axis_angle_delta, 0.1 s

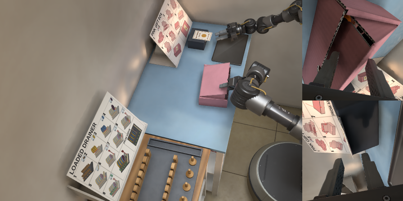R 653 -522 921, 89 41 -18, -20 0 -98, 30. L 531 -113 951, 68 -19 -71, 73 30 62, 45. Base. Camera 440 916 2382, 27 -49 -83, -94 -30 -13

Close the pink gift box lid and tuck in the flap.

right position: 0.0 0.0 0.0
left position: -0.5 0.1 -0.1; rotation: -0.06 0.94 -0.32 13.1; gripper: 6.1
base: 0.0 0.0 0.0
